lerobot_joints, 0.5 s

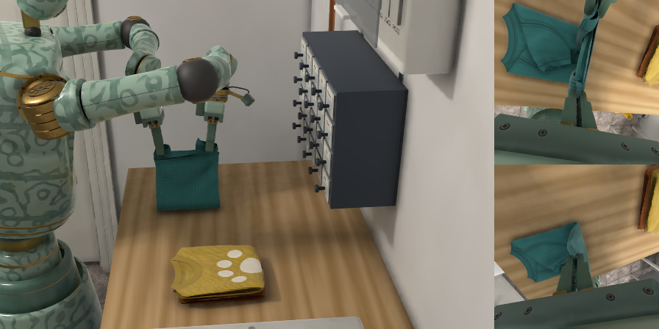R joints 117 28 -109 96 145 -110 -59, 482 -157 910, -22 -16 -96, -34 -91 23, 4. L joints 104 1 -91 109 110 -90 116, 363 -118 907, 6 -25 -97, -34 -91 21, 4. Torso joints 232. Base. Camera -49 -1571 1631, 36 81 -46, 91 -41 -1
{"right_j1.pos": 117.1, "right_j2.pos": 28.2, "right_j3.pos": -109.2, "right_j4.pos": 96.3, "right_j5.pos": 144.6, "right_j6.pos": -110.4, "right_j7.pos": -59.0, "right_grip.pos": 4, "left_j1.pos": 104.4, "left_j2.pos": 0.9, "left_j3.pos": -91.5, "left_j4.pos": 108.9, "left_j5.pos": 109.8, "left_j6.pos": -90.0, "left_j7.pos": 116.1, "left_grip.pos": 3, "t1.pos": 231.6, "forward.pos": 0.0, "left.pos": 0.0, "turn_left.pos": 0.0}

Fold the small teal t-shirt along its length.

{"right_j1.pos": 113.1, "right_j2.pos": 14.4, "right_j3.pos": -110.6, "right_j4.pos": 82.1, "right_j5.pos": 146.5, "right_j6.pos": -112.5, "right_j7.pos": -58.2, "right_grip.pos": 0, "left_j1.pos": 97.0, "left_j2.pos": 14.0, "left_j3.pos": -90.2, "left_j4.pos": 115.9, "left_j5.pos": 104.2, "left_j6.pos": -87.2, "left_j7.pos": 108.9, "left_grip.pos": 0, "t1.pos": 231.6, "forward.pos": 0.0, "left.pos": 0.1, "turn_left.pos": 0.0}
